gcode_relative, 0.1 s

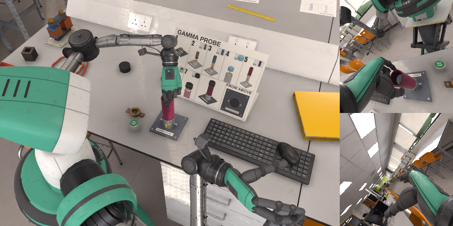R 392 -455 437, 83 -54 17, -56 -82 10, 96, tips 15 -12 123, 21 106 124, 4 106 125, -13 107 122, -28 104 102. L 447 108 172, 1 0 -100, 56 83 1, 36, tips 15 -12 125, 15 -82 126, 6 -45 64, -10 -42 57, -22 -42 52. Base. Camera 52 -539 1019, 33 53 -78, 83 -56 -4

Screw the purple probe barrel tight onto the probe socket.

T2 G91 G1 X0.5 Y-0.2 Z-0.1 A0.0 B0.1 C11.1 S38.8
T2 M100 (middle) 0.0 0.2 1.9
T2 M100 (ring) 0.0 0.1 1.9
T2 M100 (little) -0.5 -0.2 1.1
